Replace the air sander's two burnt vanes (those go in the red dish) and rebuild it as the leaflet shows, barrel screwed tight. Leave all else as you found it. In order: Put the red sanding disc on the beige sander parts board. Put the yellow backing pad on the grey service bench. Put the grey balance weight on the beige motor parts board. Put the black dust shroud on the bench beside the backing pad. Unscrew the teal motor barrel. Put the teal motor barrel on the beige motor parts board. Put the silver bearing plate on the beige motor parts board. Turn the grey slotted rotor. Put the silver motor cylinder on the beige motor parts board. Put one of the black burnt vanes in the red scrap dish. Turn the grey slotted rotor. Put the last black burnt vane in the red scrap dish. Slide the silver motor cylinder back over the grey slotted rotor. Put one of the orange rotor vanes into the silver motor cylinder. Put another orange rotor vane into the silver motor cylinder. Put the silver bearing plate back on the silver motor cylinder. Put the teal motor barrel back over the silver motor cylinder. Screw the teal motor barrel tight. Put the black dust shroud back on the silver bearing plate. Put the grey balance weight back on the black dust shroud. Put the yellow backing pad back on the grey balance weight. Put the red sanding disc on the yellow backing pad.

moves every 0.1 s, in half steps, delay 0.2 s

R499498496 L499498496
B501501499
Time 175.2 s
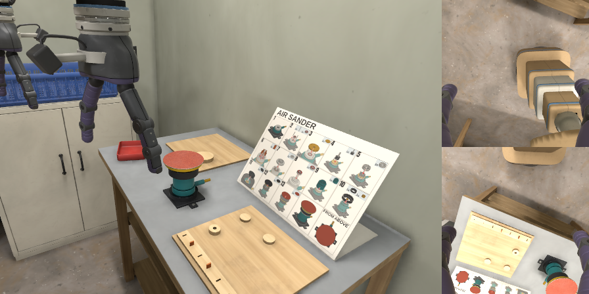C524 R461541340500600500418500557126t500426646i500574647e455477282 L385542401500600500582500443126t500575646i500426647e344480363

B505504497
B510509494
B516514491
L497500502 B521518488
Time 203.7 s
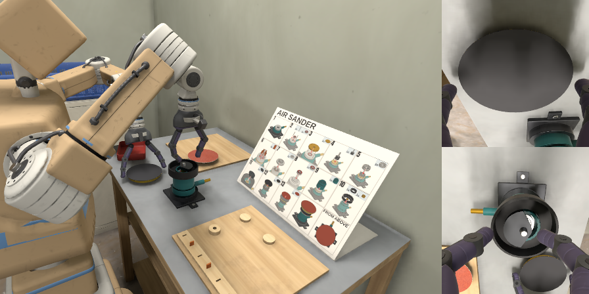C524 R475594442500600500417500445048t500468646i500532647e469516387 L433622469519594472583500555126t500575646i500426646e381547524

R493508501
R496510498
R499514497
R499520497502502501500
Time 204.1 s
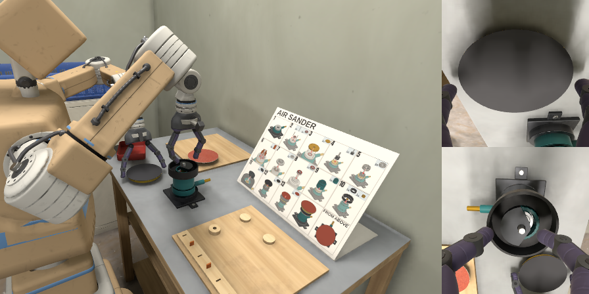C524 R473596443500600500417500445048t500468646i500532647e469517387 L433623469519594472583500555126t500575646i500426646e381547524

R499524497
R499520497500500500500
R497516494
R497514494
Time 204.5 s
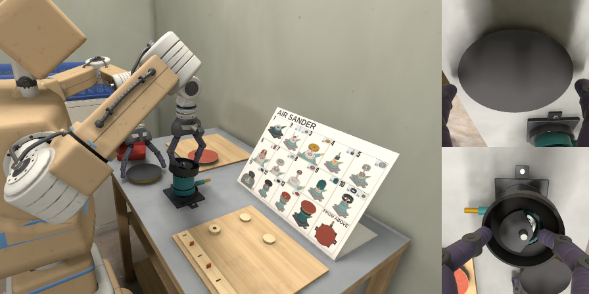C524 R474600444501600501416501445049t500466646i500532647e471519388 L433622469519594472583500555126t500575646i500426646e381547524

hold
Rt500502501
Rt500502501
Rt500502501
Rt500502501i500501500
hold
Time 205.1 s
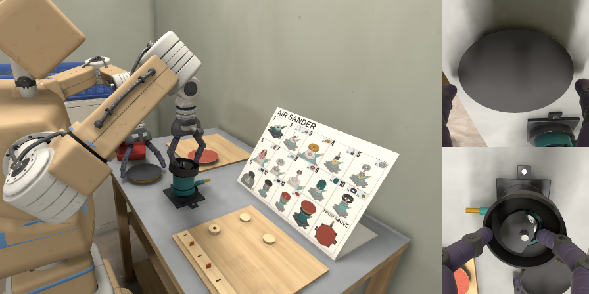C524 R474600444502600501416502445048t500467646i500531647e471519387 L433623469519594472583500555126t500575646i500426646e381547524

Rt500502501
hold
Ri500502500
hold
hold
Rt500503501
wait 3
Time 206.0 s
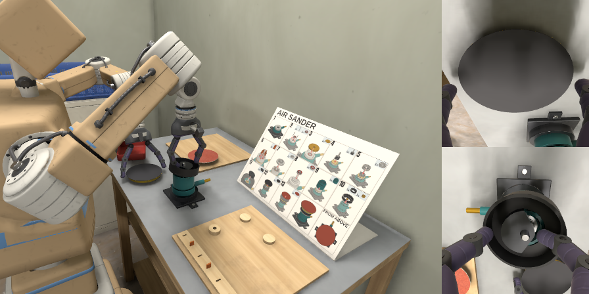C524 R474600444502600502416502445048t500467646i500532646e471519387 L433623469519594472583500555126t500575646i500426646e381547524

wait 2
R493512492t500504500i500498500
R491510491t500508498i500490498
R491512491t500514497i500483496
R491514491t500516496i500482495
R491514491t500514498i500490498
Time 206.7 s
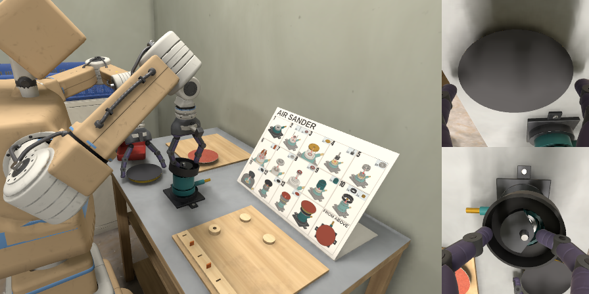C524 R474600444502600501416502445044t500466646i500527646e472519387 L433623469519594472583500555126t500575646i500426646e381547524

Rt500495501i500512504
Rt500490503i500516505
Rt500488503i500519505
R499498497500500500500t500487503i500509502
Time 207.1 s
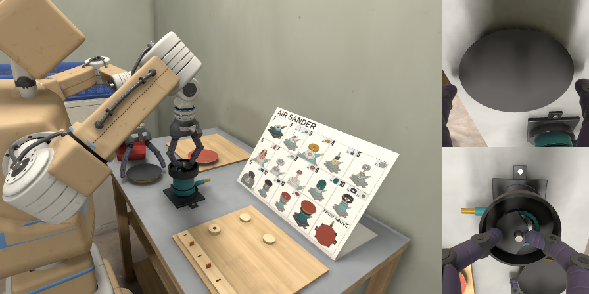C524 R472600443500600500416501445027t500477644i500521644e472519387 L433622469519594472583500555126t500575646i500426646e381547524

Rt500486504i500500499
Ri500496499
Rt500495501
hold
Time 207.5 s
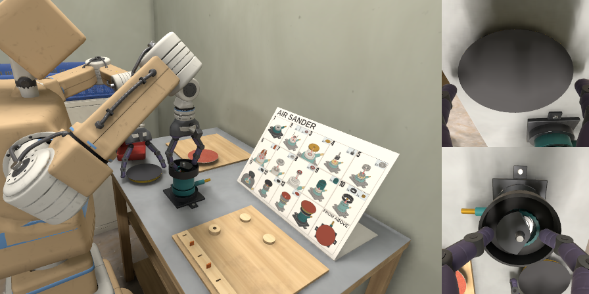C524 R472600443501600500416501445048t500468647i500532647e472519387 L433623469519594472583500555126t500575646i500426646e381547524

hold
Rt500496500
R500504496499500502500
R498506495t500496500
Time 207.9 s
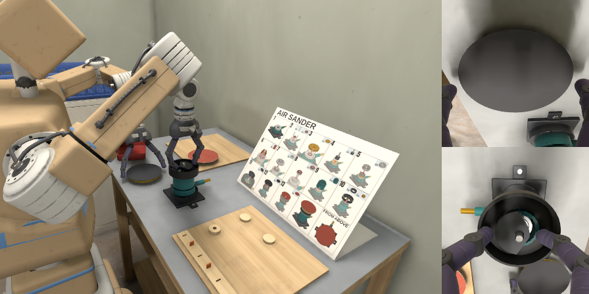C524 R472600443501600500416501445046t500468646i500531647e472519387 L433623469519594472583500555126t500575646i500426646e381547524

R500508496t500499500i500498500
R501504498t500504500i500495500
R503502499t500499500i500495500
R504500500t500501500i500499500
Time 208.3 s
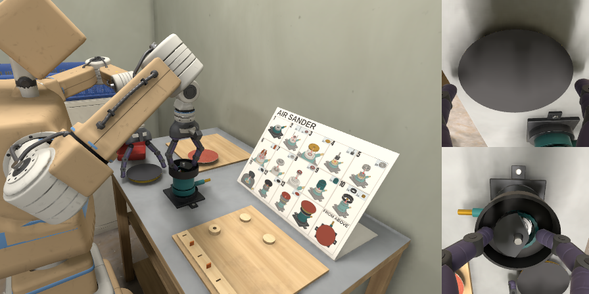C524 R472602443500600500416500445044t500469646i500529647e472520388 L433623469519594472583500555126t500575646i500426646e381547524

R504500500t500506499i500489498
R504500500t500513496i500478493
Rt500520493i500466487
Ri500465486
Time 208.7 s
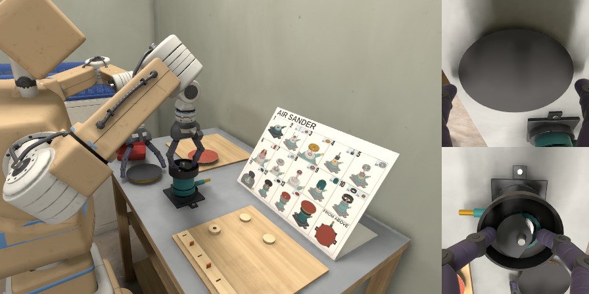C524 R473602443499600500416499445041t500474645i500531647e472520388 L433622469519594472583500555126t500575646i500426646e381547524

hold
hold
hold
hold
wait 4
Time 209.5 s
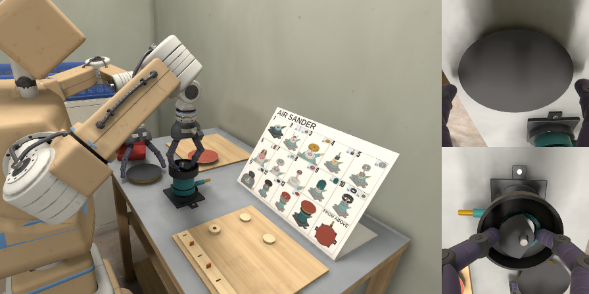C524 R473602443499600499416499445039t500475644i500531647e472520388 L433623469519594472583500555126t500575646i500426646e381547524

hold
hold
hold
hold
hold
hold
hold
hold
hold
hold
hold
R504498500
R506496501
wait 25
R503496499t500515495
R499496497t500510497i500472491
R499494497t500501500i500487497
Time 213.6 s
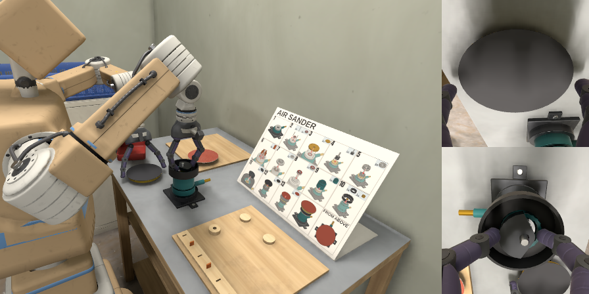C524 R473602443499600499416498445039t500476644i500531647e472520388 L433623469519594472583500555126t500575646i500426646e381547524

R499494497t500494501i500498499
Rt500493501i500500499
Rt500499501i500497499
Rt500506500i500489498
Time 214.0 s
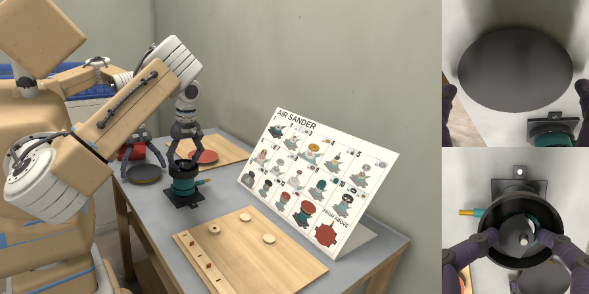C524 R473602443499600500416499445043t500472645i500531647e472520388 L433623469519594472583500555126t500575646i500426646e381547524

R502496496t500508499i500489498
R504498497t500508498i500489498
R503498499t500509498i500489498
Rt500509498i500487497
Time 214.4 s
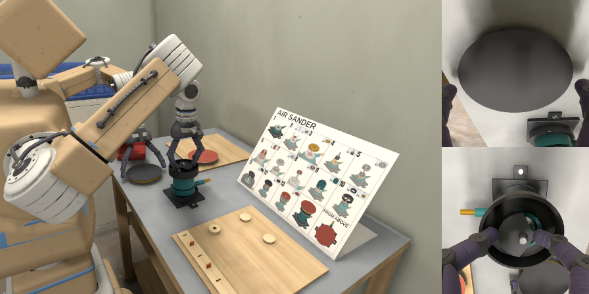C524 R473601443500600500416500445036t500474646i500527646e472520388 L433623469519594472583500555126t500575646i500426646e381547524

Rt500510497i500485496
Rt500511497i500483495
Ri500482495
Rt500512496i500480494
hold
Rt500514496i500478493
hold
R499496497
R499486497t500515495i500477492
R499476497
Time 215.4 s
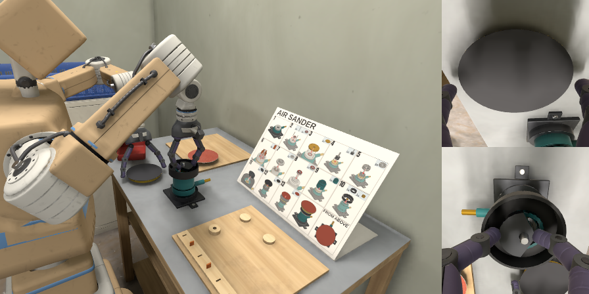C524 R473601443500600500416500445034t500476646i500526646e472520388 L433623469519594472583500555126t500575646i500426646e381547524

R500470496
R501468494 L499494497
R514466487 L499482497
R531472476 L500464496t500494500i500507500
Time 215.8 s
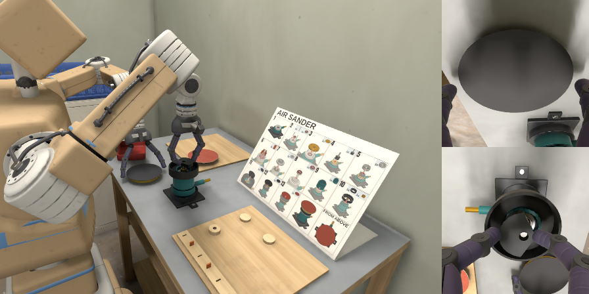C524 R474596443500600500416500445034t500476646i500526646e470517387 L433622469519594472583500555126t500575646i500426646e380547524

R555480459 L505440494t500487500i500513500
R576490445 L513420489i500512500
R586502439 L525414479t500498501i500503501
R584512438 L536416469t500494501i500510502
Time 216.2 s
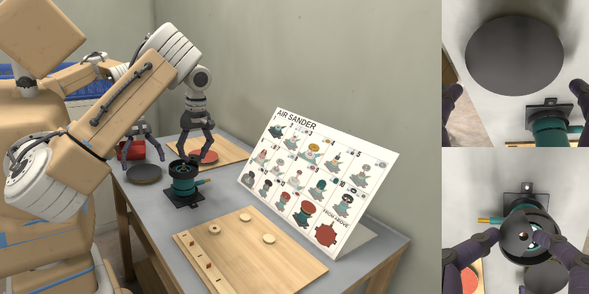C524 R488592434500600500416500445034t500476646i500526646e474515380 L435608468519594472583499555108t500563646i500438647e380540523

R583520440 L550424461t500501500i500502500
R583528442 L561434453t500499499
R579538444 L570450449t500501499i500499499e558462440
R573550448 L574462446t500492501i500511501e559468434
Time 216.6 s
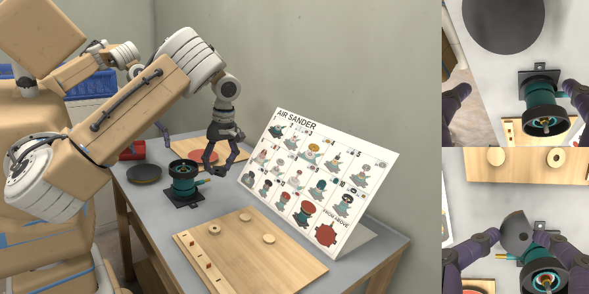C524 R506598422499600500416499445034t500476646i500526646e483517372 L447593459518594472583500555105t500563646i500441647e389530514

R563564457 L576476445t500497500i500505500
R551576463 L577486443t500500499i500497499
R531578476e538560493 L574500446
R514568487e531558496 L563514454
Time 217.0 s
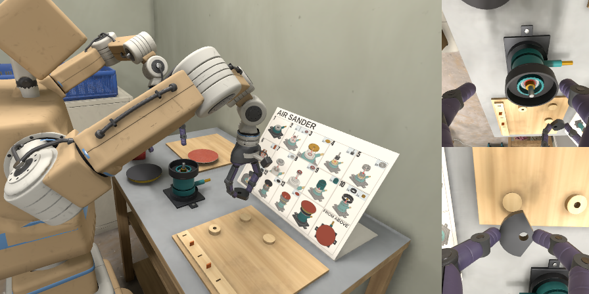C524 R519611414499600500416499445034t500476646i500526646e491525367 L461589449518594472583501555096t500559646i500446647e403525498

R503548495e520544501 L538524470499498497500t500501500
R498528499 L516526486i500499500
L503516499
R495500502
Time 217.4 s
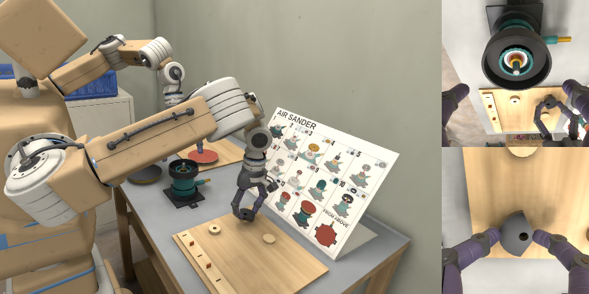C524 R521623413500600500416500445034t500476646i500526646e496534366 L471594442518594472583501556104t500561646i500440646e410527489

R496500500
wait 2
L496498500
Rt500514495i500478493 L496504500
L495512502
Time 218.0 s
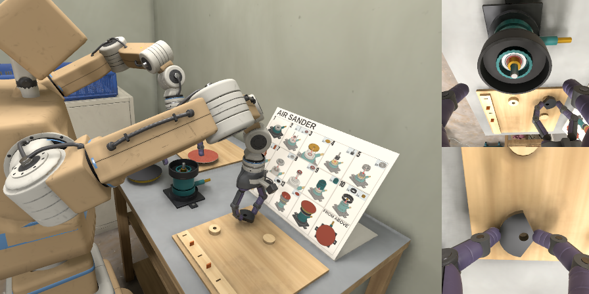C524 R521623413500600500416500445034t500476646i500526646e496534366 L471594442519594472583500556105t500561646i500440646e410528490

Rt500507498i500489497 L496522503
Rt500500501i500499500 L496532503
Rt500498500i500502500 L496536500
Rt500496500i500504500 L497528501
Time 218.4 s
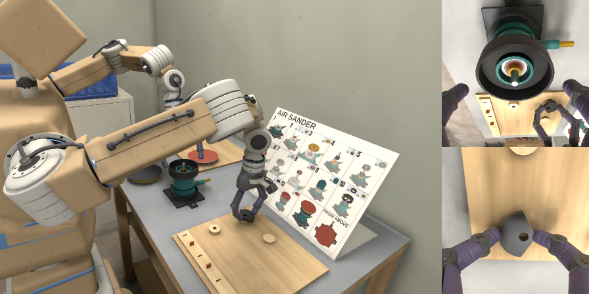C524 R521623413500600500416500445035t500475646i500527646e496534366 L471600443519594472583500556105t500561646i500440646e411531491

Rt500493499i500505500 L496516500t500494500i500505500
Ri500505500 L496506500
Rt500496500i500502500 Li500505500
Li500505500
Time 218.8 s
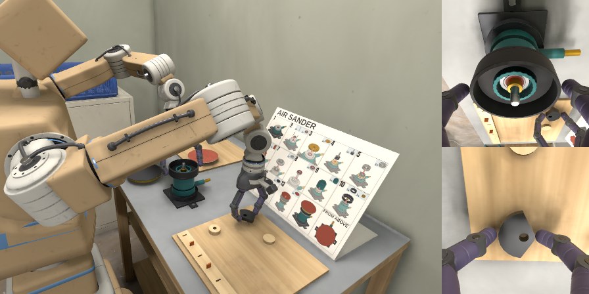C524 R521623413500600500416500445046t500469646i500532646e496534366 L471604443519594472583500556097t500557646i500443646e412533492

Lt500499500i500506500
Lt500503500
Lt500500501
Lt500494501i500512501
Lt500487501i500520500
Lt500486500i500522499
R498488499500498500500 Lt500485500i500524499
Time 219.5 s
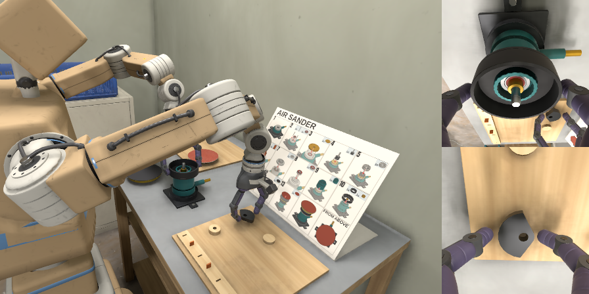C524 R521623413500600500416500445048t500467646i500532646e496534366 L471604443519594472583500556090t500555647i500448646e412533492

R498472499500494500500
R496458500500478500500t500487500i500513500
R492450503500452500500t500486500i500514500
R488450505500432500500t500488500
